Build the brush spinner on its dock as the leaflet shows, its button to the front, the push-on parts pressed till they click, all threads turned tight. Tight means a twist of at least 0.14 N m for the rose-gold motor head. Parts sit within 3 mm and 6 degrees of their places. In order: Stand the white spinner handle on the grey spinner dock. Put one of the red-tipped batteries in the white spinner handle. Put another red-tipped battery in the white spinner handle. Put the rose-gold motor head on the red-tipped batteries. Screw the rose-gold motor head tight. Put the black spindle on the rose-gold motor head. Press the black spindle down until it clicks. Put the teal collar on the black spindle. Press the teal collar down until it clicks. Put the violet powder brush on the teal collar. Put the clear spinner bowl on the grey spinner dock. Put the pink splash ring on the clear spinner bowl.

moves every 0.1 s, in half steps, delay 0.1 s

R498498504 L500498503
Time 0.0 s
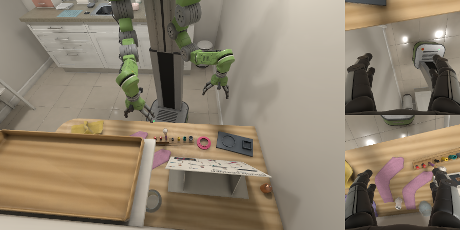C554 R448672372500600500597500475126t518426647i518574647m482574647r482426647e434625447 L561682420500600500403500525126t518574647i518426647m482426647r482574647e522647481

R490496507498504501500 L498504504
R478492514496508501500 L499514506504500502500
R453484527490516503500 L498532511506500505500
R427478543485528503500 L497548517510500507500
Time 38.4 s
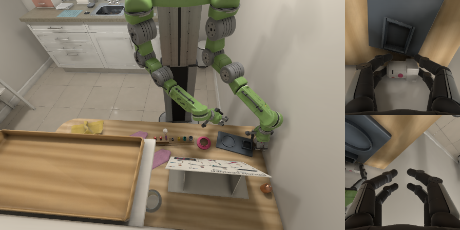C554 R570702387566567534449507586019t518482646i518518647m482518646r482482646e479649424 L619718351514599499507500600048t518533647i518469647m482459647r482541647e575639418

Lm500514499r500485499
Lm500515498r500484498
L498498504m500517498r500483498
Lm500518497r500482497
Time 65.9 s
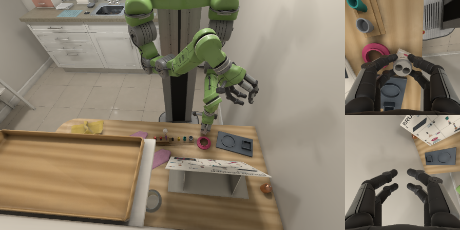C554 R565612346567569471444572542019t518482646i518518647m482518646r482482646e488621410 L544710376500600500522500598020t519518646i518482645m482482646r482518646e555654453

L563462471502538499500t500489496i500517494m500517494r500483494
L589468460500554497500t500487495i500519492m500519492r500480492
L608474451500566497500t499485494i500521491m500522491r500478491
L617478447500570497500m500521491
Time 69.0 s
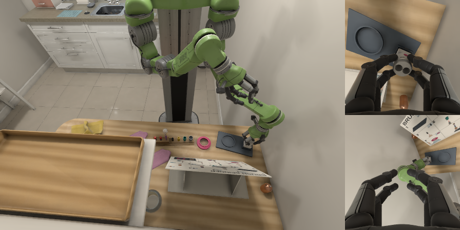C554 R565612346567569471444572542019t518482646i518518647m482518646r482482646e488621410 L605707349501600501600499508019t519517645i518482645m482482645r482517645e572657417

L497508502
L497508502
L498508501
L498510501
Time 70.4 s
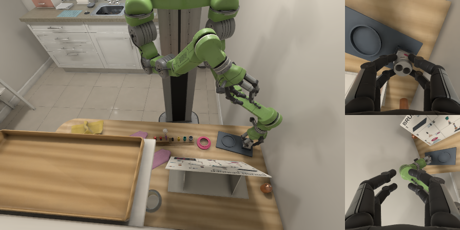C554 R565612346567569471444572542025t518479646i518521646m482521646r482479646e488621410 L605711349501600501600499508022t519519646i518481645m482481646r482520646e572659418

Lt500505500i500495500m500495500r500505500
Lt499511501i500489501m500489501r500511501
Lt499510501i500489501
L498498504t499506501i500493501
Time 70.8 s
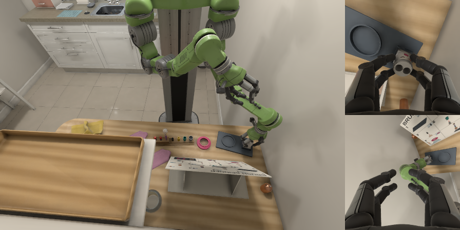C554 R565612346567569471444572542026t518479646i518521647m482521646r482479646e488621410 L605712348501600501600499508033t519525646i518475646m482476646r482525646e572659418

Li500498500r500502500
hold
hold
L498496501
L498494501
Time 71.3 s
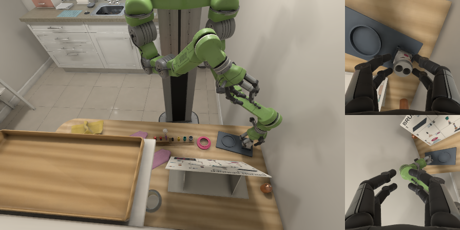C554 R565612346567569471444572542026t518479646i518521647m482521646r482479646e488621410 L605712349501600501600499508046t518531647i518469646m482469647r482531647e572659418

L498490501
L498486501
L497476502
L498464504
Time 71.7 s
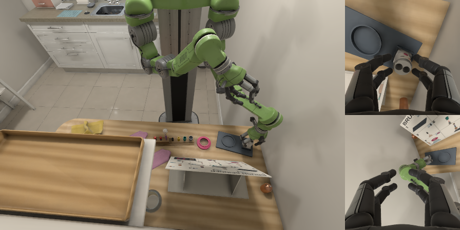C554 R565612346567569471444572542026t518479646i518521647m482521646r482479646e488621410 L605710348501600501600499508046t518531647i518469646m482469647r482531647e572658417

R493502500504504502500 L498454501
R487508499508510504500 L498450501
R475522493513524508500e505506496 L498458501
R463536490521538512500e506504498 L498470504
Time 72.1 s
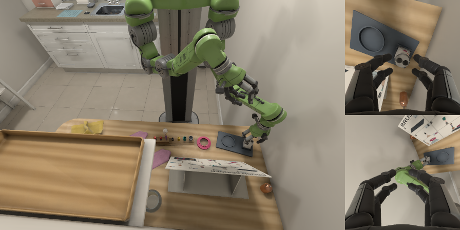C554 R564613346565570471445570545026t518479646i518521647m482521646r482479646e488620410 L605701349501600501600499508046t518531647i518469646m482469647r482531647e572655417

R449550485532554517500 L497484502e504498492
R439560480537566520500e504490499 L498492501e503502493
R430568479537572520500e505494496 Le502504496
R426566480534576520500
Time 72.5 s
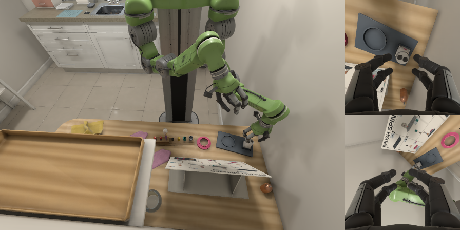C554 R554624342545583467460552576026t518479646i518521647m482521646r482479646e489620410 L605698349501600501600499508046t518531647i518469646m482469647r482531647e573654416

R421574483532578517500
R419574487528580514500
R416576489525582514500e491506494
R413574492521582512500e487512492
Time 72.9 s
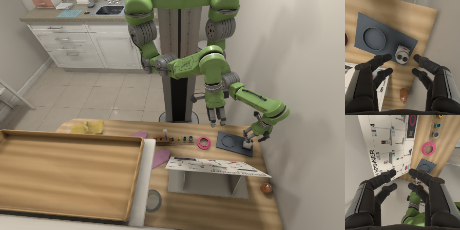C554 R537639338516594471505529596026t518479646i518521647m482521646r482479646e487618410 L605698349501600501600499508046t518531647i518469646m482469647r482531647e573654416

R409578494516584508500e481518494 Le500500497
R409580497513584508500e479526495
R407580501511584505500e473526497
R405576505508584504500e472530498
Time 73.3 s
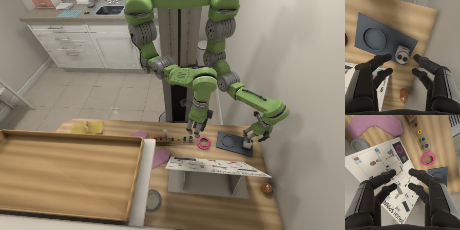C554 R518656336494598481558519579026t518479646i518521647m482521646r482479646e483623409 L605698349501600501600499508046t518531647i518469646m482469647r482531647e573654416

R403576509505586504500e467532502
R402578514504586502500
R402576519502584499500
R400576526499584498500
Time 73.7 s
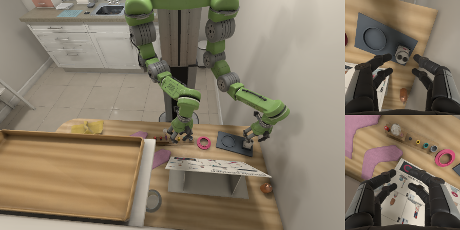C554 R498673338484598493593518531026t518479646i518521647m482521646r482479646e476629410 L605698349501600501600499508046t518531647i518469646m482469647r482531647e573654416

R400574536492584496500
R404570545486582495500
R408566557483578493500
R415562564480572490500
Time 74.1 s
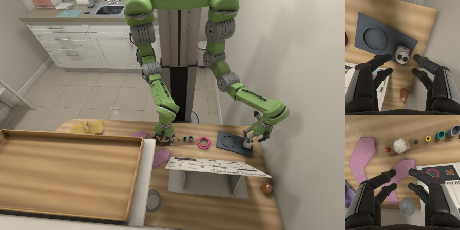C554 R477689344485599498595514471026t518479646i518521647m482521646r482479646e466636420 L605698348501600501600499508046t518531647i518469646m482469647r482531647e573654416

R433556561481558491500
R452546550485542493500
R475532530492524496500
R491520514
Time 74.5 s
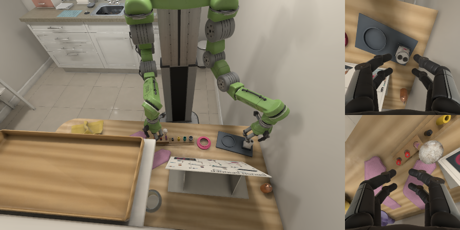C554 R463700356489599490574501432026t518479646i518521647m482521646r482479646e459645438 L605697349501600501600499508046t518531647i518469646m482469647r482531647e573654416

R496510505498502501500
Re500556493
R500500503500500500500
hold
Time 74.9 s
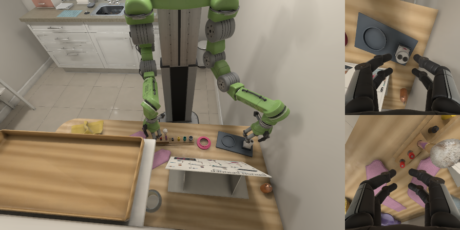C554 R462703357489599489570500429026t518479646i518521647m482521646r482479646e458647441 L605698348501600501600499508046t518531647i518469646m482469647r482531647e573654416

hold
hold
hold
hold
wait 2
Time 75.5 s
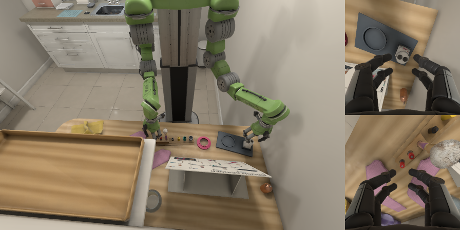C554 R462703357489599490570500429026t518479646i518521647m482521646r482479646e458647440 L605698349501600501600499508046t518531647i518469646m482469647r482531647e573654416

hold
R500504500
R500510500
R501518502
R501526502
R501530502
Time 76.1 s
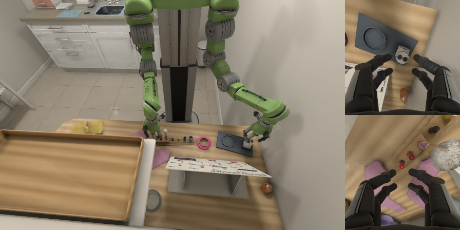C554 R462705357489599490570500429026t518479646i518521647m482521646r482479646e458647440 L605698349501600501600499508046t518531647i518469646m482469647r482531647e573654416

R501530502
R500522503
R498514501
hold
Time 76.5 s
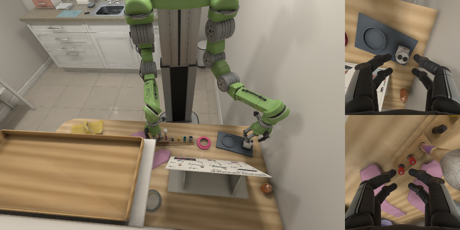C554 R463711357489599490570500429026t518479646i518521647m482521646r482479646e458650440 L605698349501600501600499508046t518531647i518469646m482469647r482531647e573654416

hold
hold
R500500503t500504500i500495500m500496500r500505500
hold
Rt500504500i500495500m500496500
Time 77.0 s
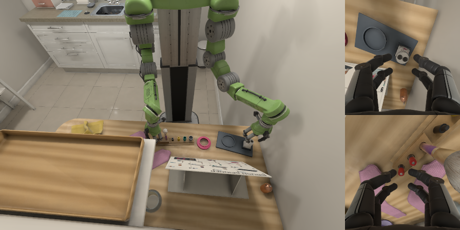C554 R462712357489599490570500429022t518481646i518519647m482519646r482481646e458650440 L605698349501600501600499508046t518531647i518469646m482469647r482531647e573654416

Rt500504500i500495500m500496500r500505500
Rt500504500i500495500m500496500r500505500
Rt500504500i500495500m500496500r500505500
Rt500502500i500496500m500496500r500504500
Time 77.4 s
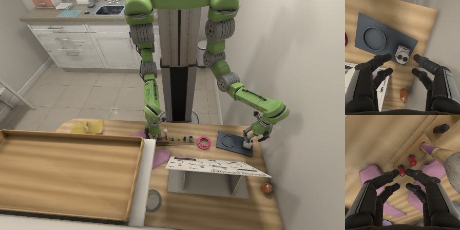C554 R462712357489599490570500429012t518486646i518514647m482514646r482487646e458650440 L605698349501600501600499508046t518531647i518469646m482469647r482531647e573654416

Ri500496498m500497499r500503499
Rt500507497i500489495m500491496r500509496
Rt500512494i500482491m500485492r500515492
Rt500514494i500481491m500485493r500515492
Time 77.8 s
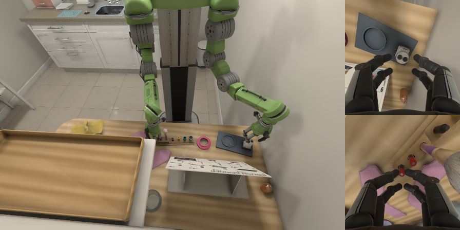C554 R462712357489599490570500429009t518487646i518512646m482508644r482493644e458650440 L605698349501600501600499508046t518531647i518469646m482469647r482531647e573654416

Ri500481491r500513494
Rm500488495
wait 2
R498492501 Lt500494500i500505500m500505500r500495500
R498486501 Li500510500
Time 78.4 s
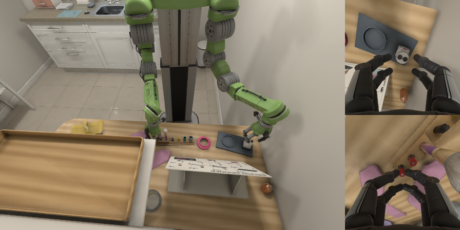C554 R462712357489599490570500429008t518488646i518512646m482506644r482495644e458650440 L605698349501600501600499508046t518531647i518469646m482469647r482531647e573654416

R500476500 Lt500494500i500504500m500505500r500495500
R500464500502498499500 L497496502500500503500t500494500i500504500m500505500r500495500
R502454489504498492500 L485490503497498510500t500496500i500503500m500505500r500495500
R502448476506496481500 L468484503496494518500t500497499i500504499m500504499r500496499
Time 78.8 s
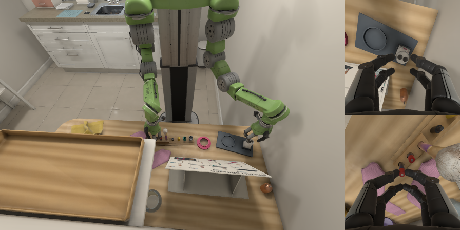C554 R463707357490599490571500429008t518488646i518512646m482506644r482495644e458648440 L605697349501600501600499508032t518523647i518476646m482475647r482525647e573654416

R511444460509492464500 L444472504493490532500t500492497i500513496m500512496r500488496
R519440452510488449500 L420460506490488547500t500498500i500501500m500502500r500498500
R530436453503484436500 L401448507489484560500t500502501m500499501r500501501
R543436464496484426500 L391442510492482567500r500505502
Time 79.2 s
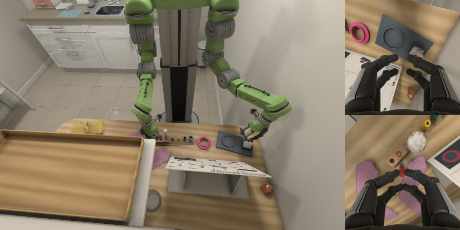C554 R466696349514599496573487433008t518488646i518512646m482506644r482495644e457642429 L593692349479598495597521514016t518517645i518484644m482484644r482516645e573649419

R554432483487484421500 L387438510494484574500
R563430499483486419500 L386436513498484576500
R568430512481488420500 L387434515502486578500
R572432522480490421500 L387434515505490578500
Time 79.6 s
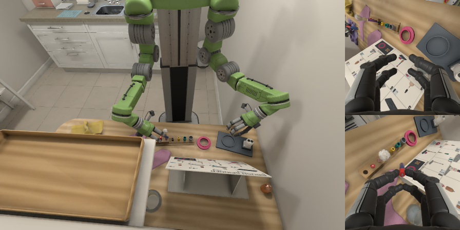C554 R478682344564577495562445443008t518488646i518512646m482506644r482495644e452639424 L569679350437576485573565522025t518521647i518479646m482480646r482521647e571643426

R574430528476492423500 L388434512509494580500
R574430530476496426500 L391436513512496578500
R564438530480498438500 L398444512510496569500
R550452528485500452500 L407456511508498556500
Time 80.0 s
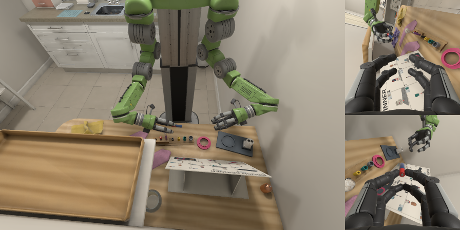C554 R494665349594532490525413458008t518488646i518512646m482506644r482495644e452642430 L545664352407533483527591530026t518521647i518479646m482480646r482521647e567642431

R532468521489500468500 L421472507504500536500
R517484513494500482500 L439484505502500520500
R507494507 L460494502
L477498502
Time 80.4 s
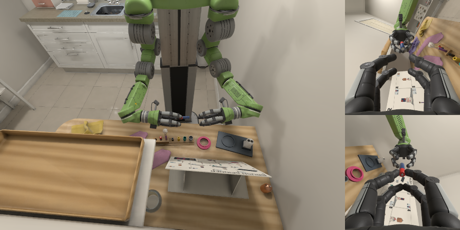C554 R502657352599507489503406465008t518488646i518512646m482506644r482495644e454645435 L528657353402506483500594534026t518521647i518479646m482480646r482521647e563645435

L490500503
hold
L500498503
R501498502499500498500
hold
